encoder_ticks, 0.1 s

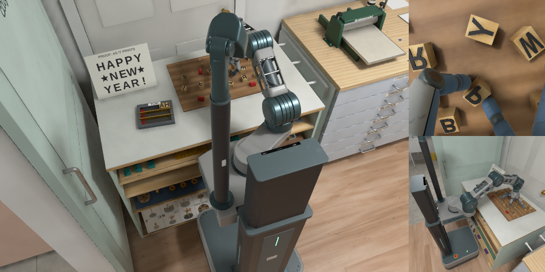R joints 60 -63 51 65 0 65 -29, 640 -119 33, 0 0 -100, 85 53 0, 30, tips 0 -24 158, 123 0 139, 0 24 157, -124 0 138. Torso joints 585. Base. Camera -624 350 1206, 60 -15 -78, -30 -95 -5
2733,1329,2623,2788,2050,2783,1712,30,0,-24,158,123,0,139,0,24,157,-124,0,138,585,0,0,2048

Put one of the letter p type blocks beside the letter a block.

2733,1329,2623,2788,2050,2783,1712,19,0,-18,158,124,0,138,0,19,157,-123,0,139,585,0,0,2048
